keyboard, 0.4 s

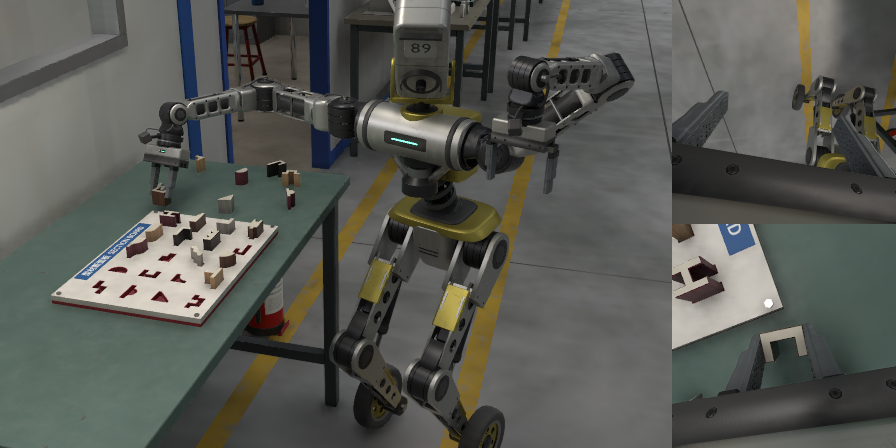R -465 850 2011, -18 90 -39, -91 0 42, 39. L 352 613 1503, 0 100 0, -80 0 60, 110. Base. Camera 907, 0 42 91, 100 1 0

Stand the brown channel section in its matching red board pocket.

R> r28 x10
